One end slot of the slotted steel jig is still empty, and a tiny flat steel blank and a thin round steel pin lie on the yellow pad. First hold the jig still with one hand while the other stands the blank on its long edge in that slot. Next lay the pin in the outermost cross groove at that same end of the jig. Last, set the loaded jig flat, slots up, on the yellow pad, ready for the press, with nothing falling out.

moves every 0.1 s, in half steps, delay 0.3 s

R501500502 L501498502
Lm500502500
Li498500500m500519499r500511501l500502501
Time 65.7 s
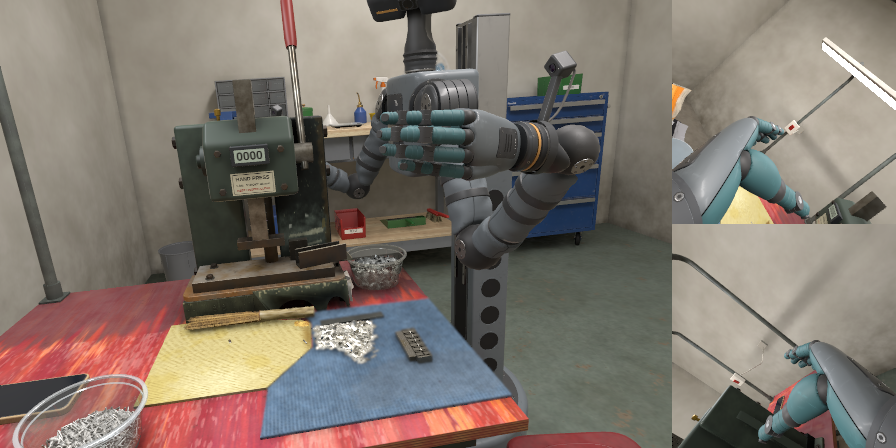C516 R434519503495496400400492506096t515488623i521606624m504606625r487607622l472604602e512561570 L518509379408493538537515592096t515512623i521394624m504394625r487393622l472396602e558565426

Li496500500m500544485r500542494l502524507
Li495500500m502555462r502563467l506554496
Lm502540456r503550448l507561468
Li498500500l505538455
Ll501511465
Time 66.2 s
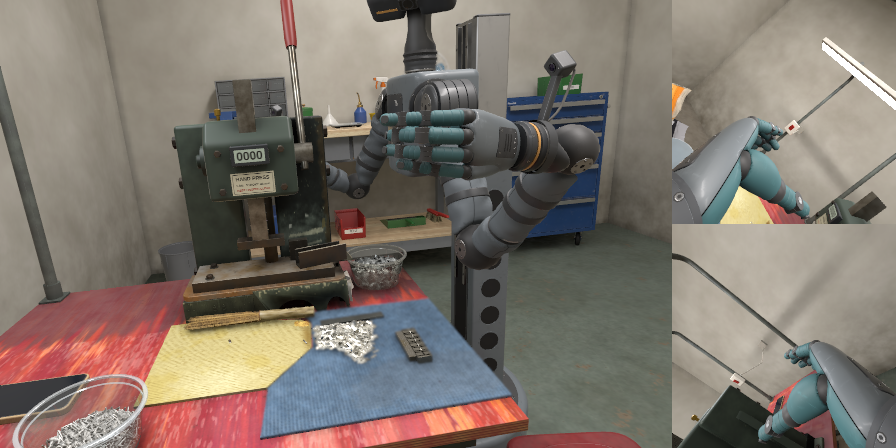C516 R434519502495496400400492506096t515488623i521606624m504606625r487607622l472604602e512561570 L518508379408493538537514592085t515512623i518395624m504428617r487423620l473411608e558565426

Lm500501494l500500486
Lm500500495r500500495l501500495
Rt507504501i500503499m500501500 Ll501499497
Rt537527501i501509496m500509499r500504499 Ll500499497
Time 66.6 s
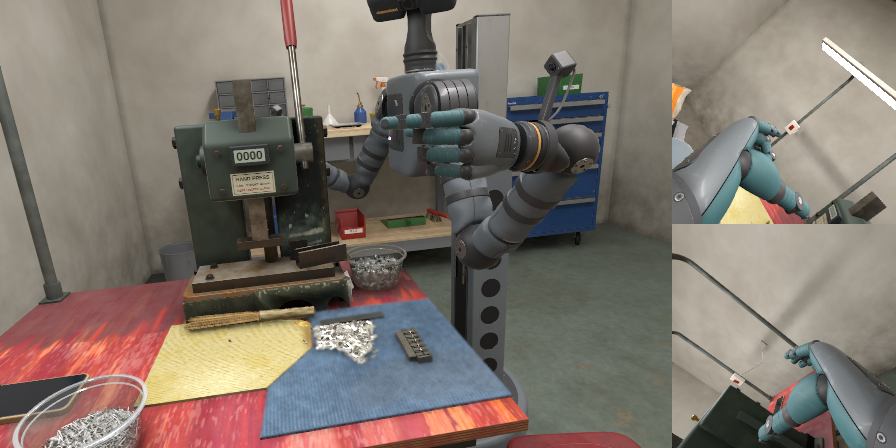C516 R434519503495496400400492506096t515488623i521606624m504606625r487607622l472604602e512561570 L518508379408493538537514592071t515512623i515395624m506457579r490460571l478462564e558565426

Rt558557487i503525486m500522495r499513495l497504497 Ll500499499
Rt550581467i505530479m500538483r497528485l494509493
Rt509587453i504527478m500535479r496531480l490516486
Rt485561464i503516485r496521484l491516485
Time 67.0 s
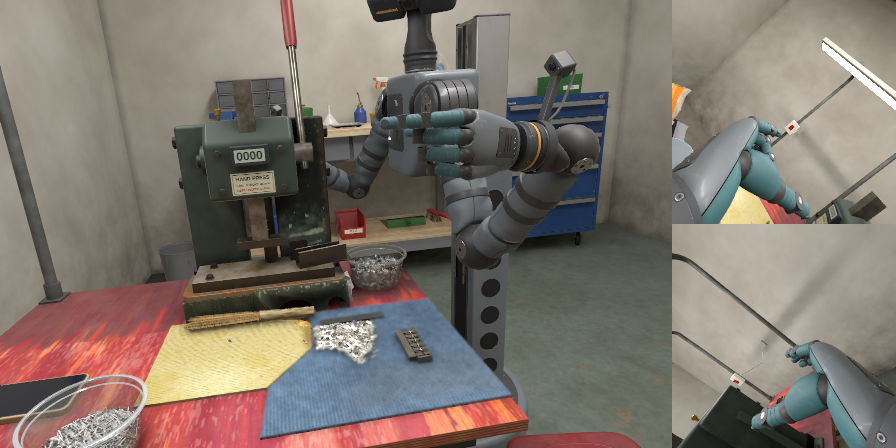C516 R434519503495496400400492506094t540502625i522611622m504612625r487609621l472604602e512561570 L518508379408493538537514592072t515512623i515394624m506456574r490460566l479461560e558565426

Rt480531482i501505494l494508492
Rt488509496i499500500m501500500
Rt495494506i493474520m500478515r500489509l499499501
Rt492479512i491441528m500424517r502450521l502476513
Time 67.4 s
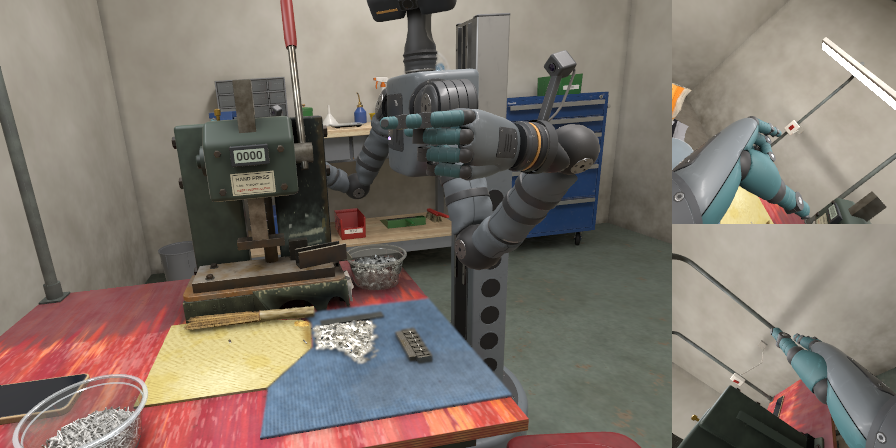C516 R434519503495496400400492506034t566597578i526641601m504651604r483642601l462619590e512561570 L518508379408493538537514592072t515512623i515394624m506456574r490460566l479461560e558565426

Rt482466511i493420520m501400482r506410500l511437506
Rt468459500i497438506m502423454r507415460l515425477
Rt465457495m502468456r505452447l511450456
Rt469458495i500488498
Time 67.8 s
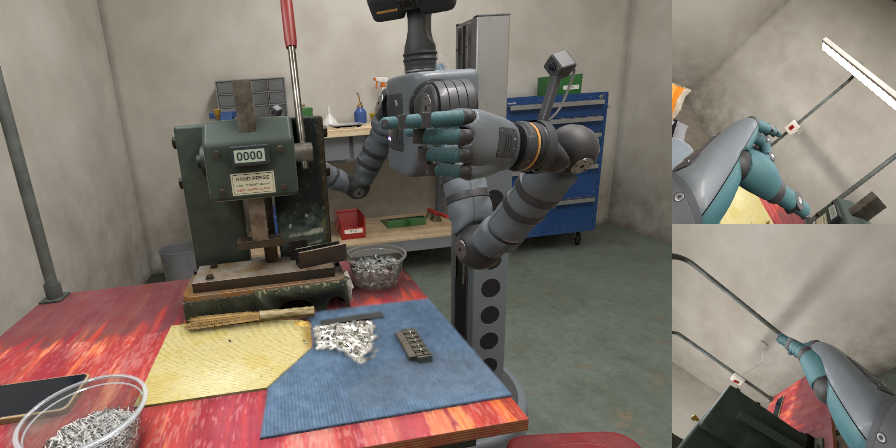C516 R434519503495496400400492506000t558587587i518600626m504598625r484609619l463603601e512561570 L518508379408493538537514592072t515512623i515394624m506456574r490460566l479461560e558565426

Rt472459492i500493498l503499485
Rt473458490i499494498m500500498r500500497l501500496
R514504502502498504500t475460491 L504504503496502497500t500494501i500505501
R533512499505494511500t486457485i498497499r500500499 L504510503490504494500t500489501i500511501
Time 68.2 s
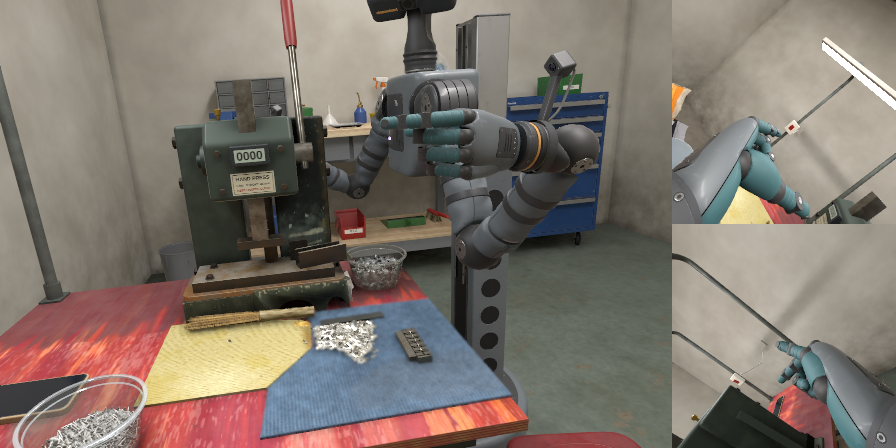C516 R434519503495496400400492506000t552587591i515561628m506543576r490540568l477539562e512561570 L518508379408493538537514592072t515512623i515394624m506456574r490460566l479461560e558565426

R556522497511488517500t490469495i498497499 L505518502482506486500t500488501i500512501
R576532496513484523500t495489498i497502500 L505528502475508481500t500489499i500513495
R587536496516482528500t495492499i497502500 L505532502472508480500t500489494i500513487
R589538495516482528500 L504532503472510478500t500488485i500511484
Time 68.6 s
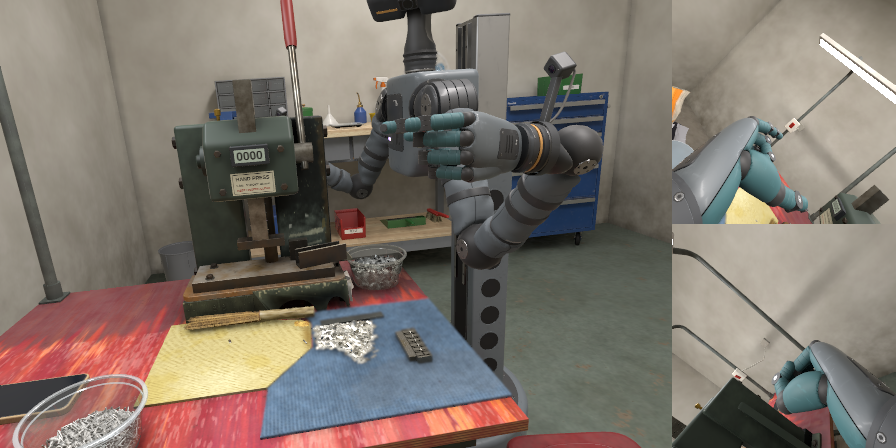C516 R439521502498499400401487502000t531554582i517547624m506543574r490540566l477538560e514562572 L518510379409499541540518590059t515504624i515403625m506456574r490460566l479461560e559565425

R587536491516482528500t498498499i497501500 L504530505472510478500t501489491i500502500l500500499
R586534489516480528500t499499499 L504532505472510478500t500489496i500508499m500500498r500499498l500500498
R582534487517480530500i497502500 L504532505472510478500t500499495i500502496m501500500r500499500l500500499
R579534484517480530500t498500500i498500500 L502532504472508478500t500497497i501505497m500500499r500500499
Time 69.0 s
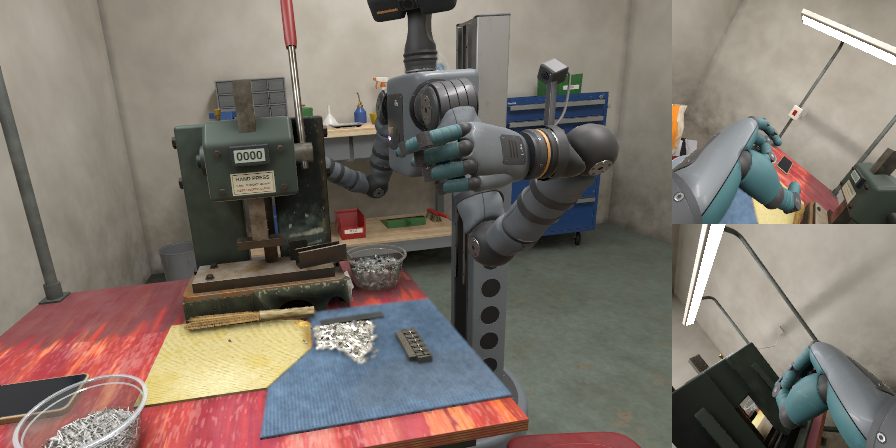C516 R458530501510512401406469487000t526544581i517547624m506543574r490540566l478538560e527563577 L519518379413522545550528582035t516488615i516420611m506456574r490460566l479461560e563563423

R575532481518480527500 L502532504472508478500t500492497i501507499m500500497r500500497l500499498e536490500
R573528480518482527500t498500500i499501500 L504532505473510477500t500503501i500498500m500500501r500500501l500500501e540488500
R569526477516482528500t498500500 L504532505472510478500t500499500i500502497m500500499r500500499l501500500
R565526473516480528500 L503534505472510478500t500507497i499494497m500500503r500500502l500501502
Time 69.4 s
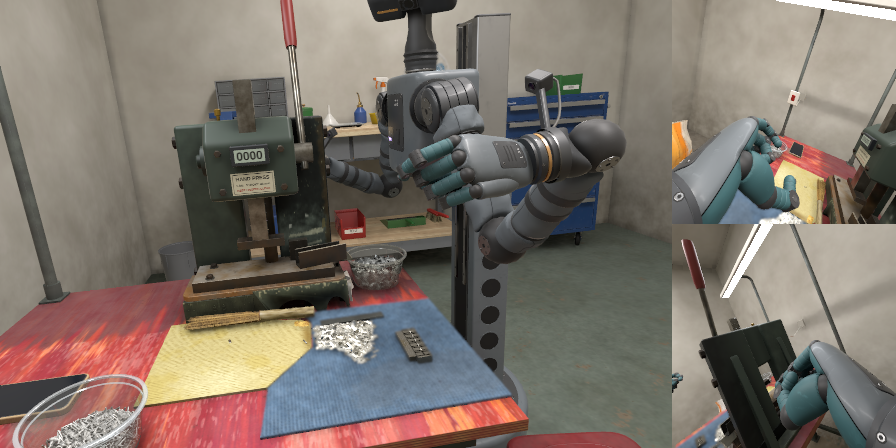C516 R476538497519527406418452469000t525544580i517547624m506543574r490540566l478538560e538564578 L520527380422545543560536571027t516482610i516424612m506456573r490460565l479461559e567561421

R560524468516480528500 L501534506472510478500t500501499i500499500m500500501l500500501e526492503
R555522467516482528500t499500500 L503534505473510477500t500504498i500496499m500500502e538488506
R550518462518482527500i500499500 L503536505473510477500t500502499e530490507
R546516458518482527500e479510484 L501536506472510478500i500498499
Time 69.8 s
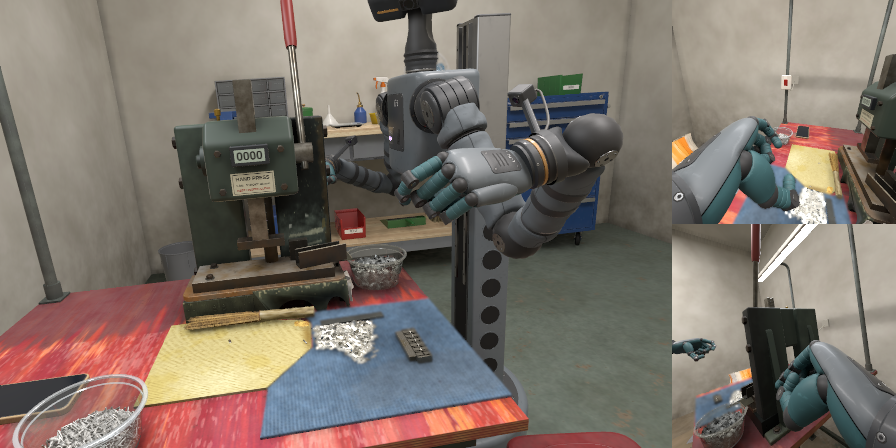C516 R491545491525544414435441452000t522544580i517548624m506543574r490540566l478538560e544563579 L521535380435566537572538558027t516483609i516424609m506457573r490460565l479461559e573559421

R540514454516482528500e471514472 L500538504472510478500
R535510448516482528500e459518462 L502538504473510477500
R527508442516482528500e449518449 L503540505473510477500
R521506439516482528500i500501500e443516439 L501540506473510477500
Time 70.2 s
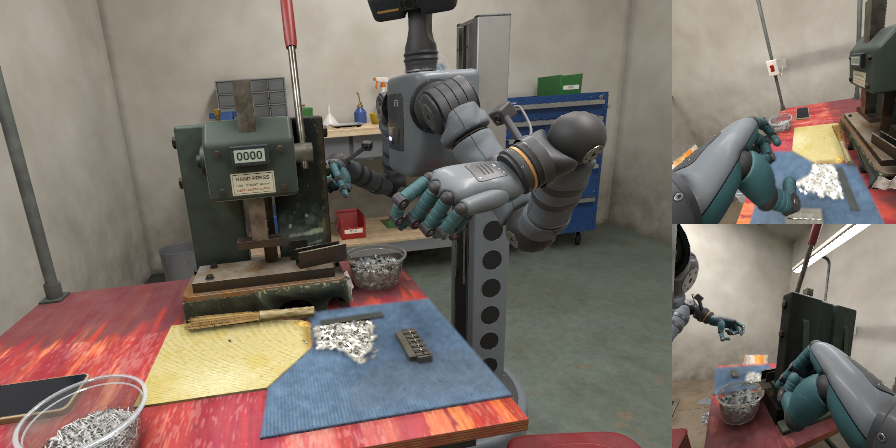C516 R502549483525560424456437436000t522544580i517548624m506543574r490540566l478538560e541564578 L522544381450583525582536544031t516485608i516421609m506457574r490460566l479461560e579557423

R518504436516482528500e439512430 L500542504473510477500
R517502434518482527500e438506423 L500544504473512477500
R519502433518482527500i500502501e431496427 L500548504473512477500
R519502433516482528500i500502501e419482439 L501550502475510476500
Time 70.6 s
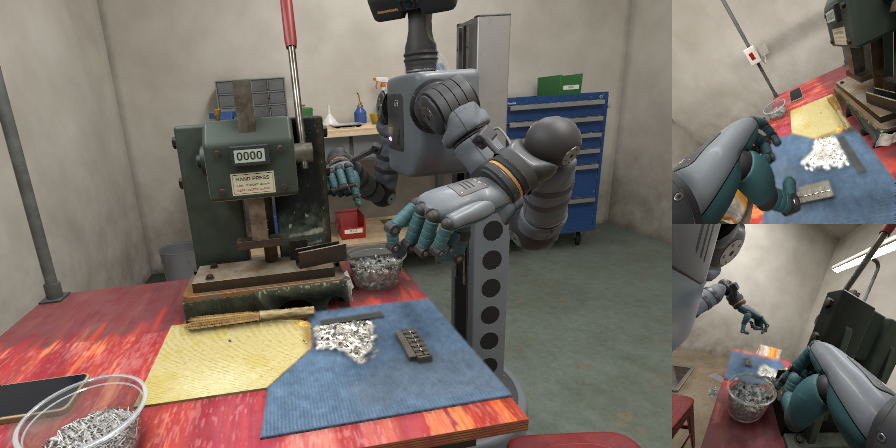C516 R507552469521574436479439424000t522544580i517546624m506543574r490540566l478538560e531568567 L523554381468594510591528530031t516485608i516421609m506457575r490460566l479461560e582557425

R515502444512484525500e421474452 L498560496481510474500
R511502459509488518500e445476460 L495570489488512475500
R508502471506492513500e471486467 L495568485499508480500
R507500479504496509500 L494556483510504488500
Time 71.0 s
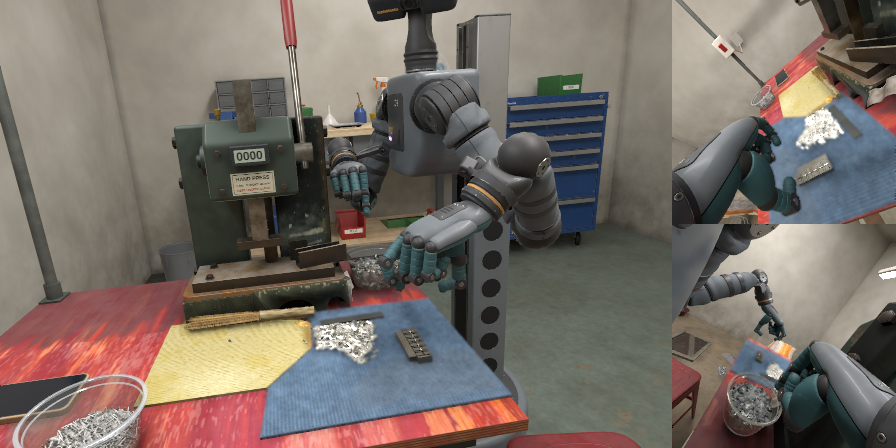C516 R510553455512585448503448415000t522544580i518547624m506543574r490540566l478538560e515567551 L523566380486599494597515518031t516485608i516421609m506457575r490460566l479461560e584558428

R505500488503498505500 L495540485513500494500
L497526488509500496500
L497514495505500497500
L499504498
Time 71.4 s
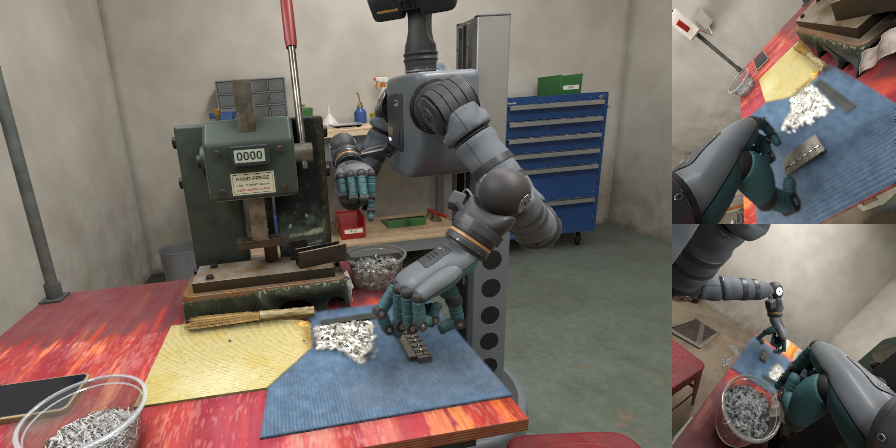C516 R512554448507588453512453413000t522544580i518548624m506543574r490540566l478538560e507564544 L522580376499600496599502512031t516485608i516421609m506457575r490460566l479461560e583558427

hold
hold
hold
hold
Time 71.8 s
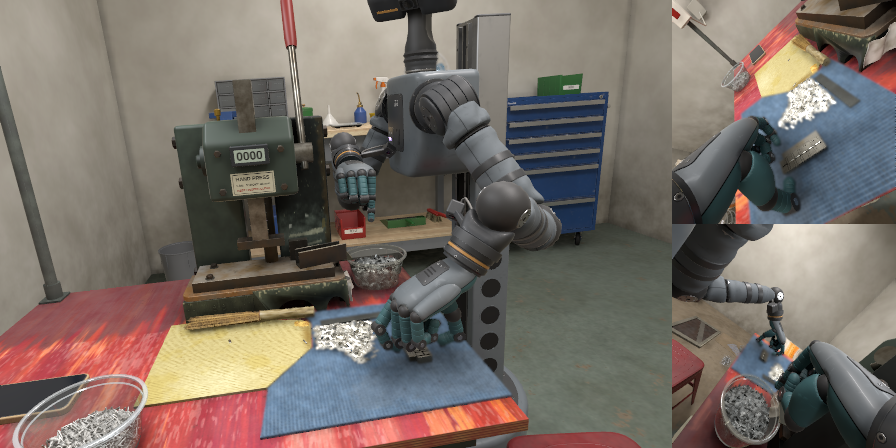C516 R512554448506588453512453413000t522544580i518548624m506543574r490540566l478538560e506563543 L521583375501600500599500513031t516485608i516421609m506457575r490460566l479461560e582557424

R504498503 L502498504
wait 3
L501500502501500502500
L500506500
L499508498
L500508500
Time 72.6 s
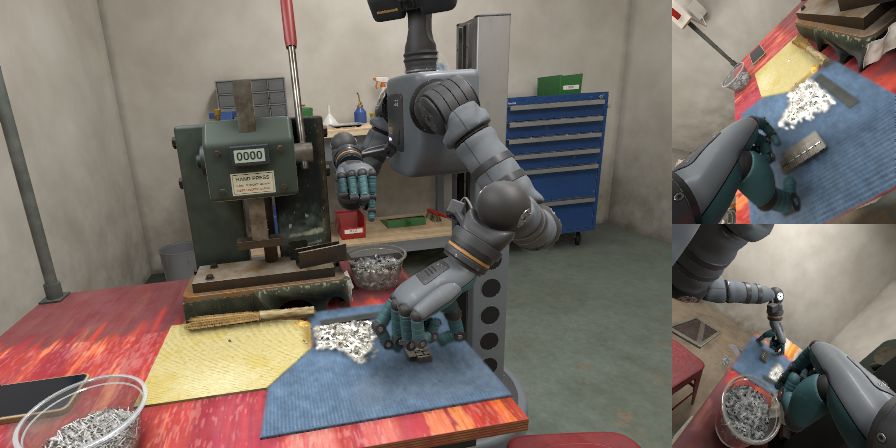C516 R512554448506588454512453413000t522544580i518548624m506543574r490540566l478538560e507563543 L522583375500600500599500513031t516485608i516421609m506457575r490460566l479461560e582557424

L501508502
L501510502500498500500
L501510502
L501508502
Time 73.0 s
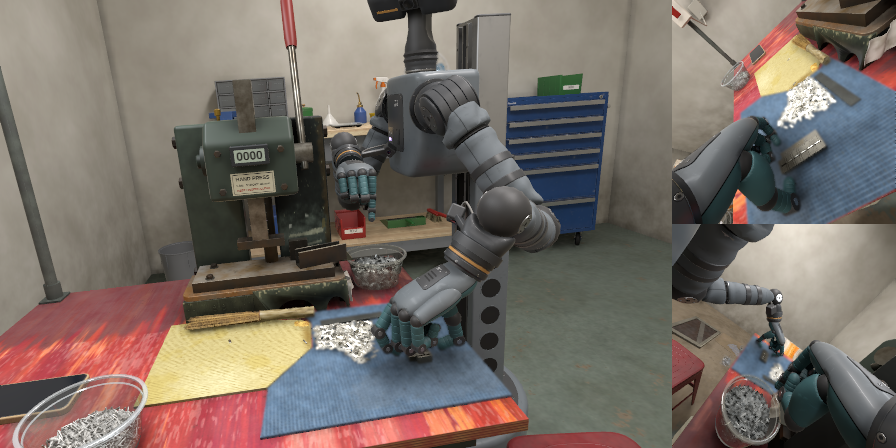C516 R512554448506588454512453413000t522544580i518548624m506543574r490540566l478538560e507563543 L521584375500600500599500513031t516485608i516421609m506457575r490460566l479461560e581557425

L501508502
L501510502
L501514502
L501500502
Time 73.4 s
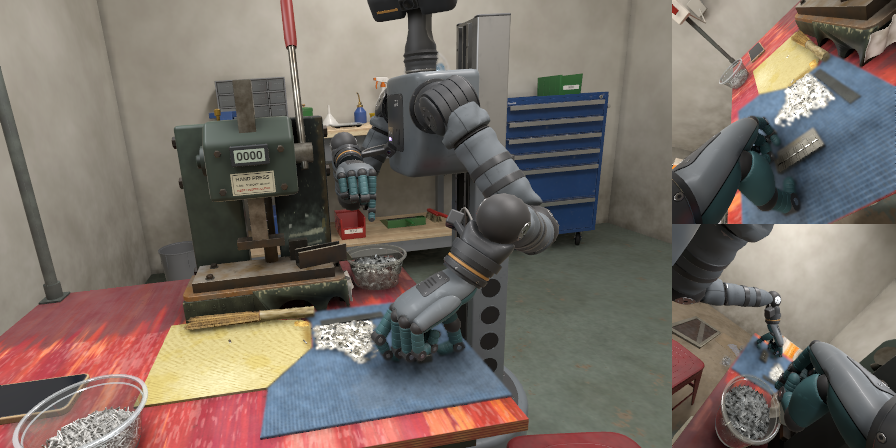C516 R512554448506588453512453413000t522544580i518548624m506543574r490540566l478538560e507563543 L521586375500600501599500513031t516485608i516421609m506457575r490460566l479461560e581558426

hold
Li499499500
hold
hold
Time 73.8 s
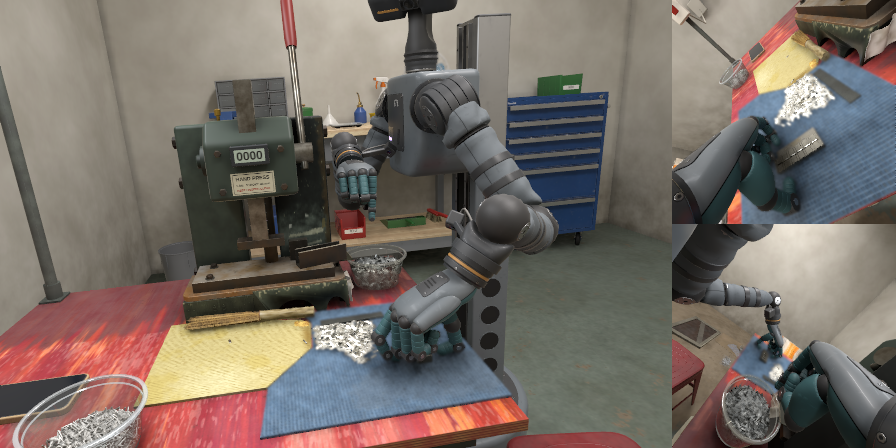C516 R512554449506588453512453413000t522544580i518548624m506543574r490540566l478538560e507563543 L521587375500600500599500513031t516485608i516421608m506457575r490460566l479461560e581558425

hold
L504498503t501496499i501504499
L504496503t501495499i501505500
L501496502
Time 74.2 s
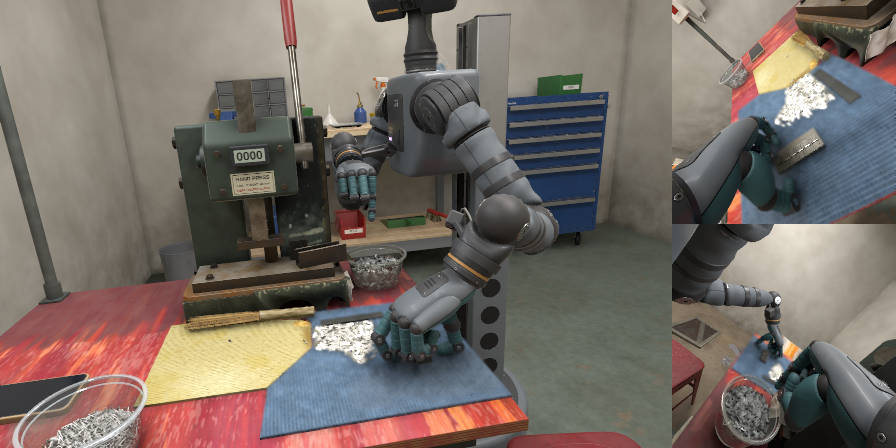C516 R512554448506588453512453413000t522544580i518548624m506543574r490540566l478538560e507563543 L521587375500600500599500513031t516485608i516421608m506457575r490460566l479461560e581558425

Lt501495500i501505500
Li500505500
Lt500497500i500505500
Li500505500
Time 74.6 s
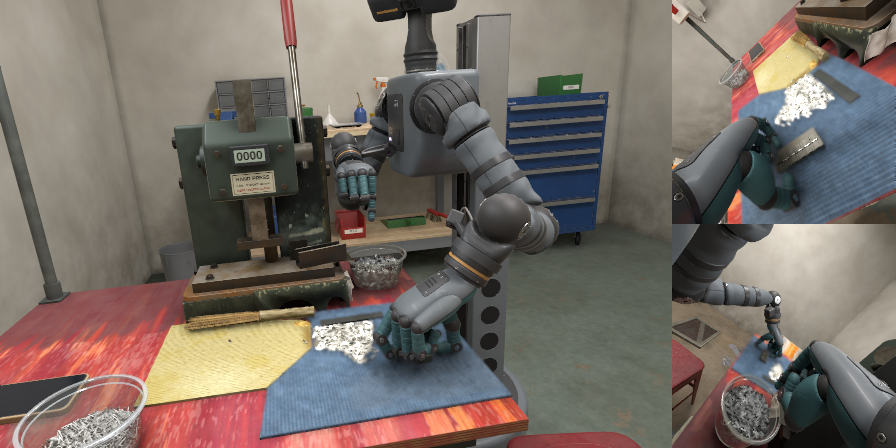C516 R512554448506588453512453413000t522544580i518548624m506543574r490540566l478538560e507563543 L521586375500600501599500514025t516481607i517425608m506457575r490460566l479461560e581558426

Li501505500
Lt500497500i500500499
Lt501496500
Lt501497500
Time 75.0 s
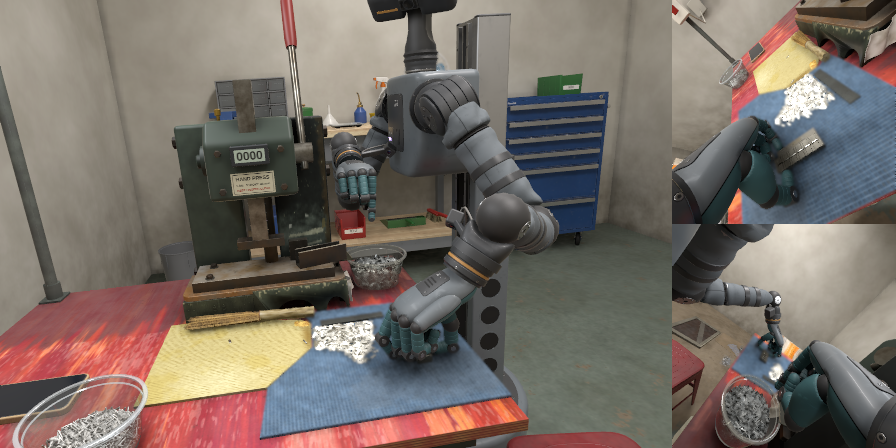C516 R512554448506588453512453413000t522544580i518548624m506543574r490540566l478538560e507563543 L521586375500600501599500513018t517477607i517431608m506457575r490460566l479461560e581558425

Lt500499499i500504500m500500499
L501498502t500498498i501507499m500500497r500500498l500500498
Lt500496498i501508498r500500497l501500497
Lm500500497
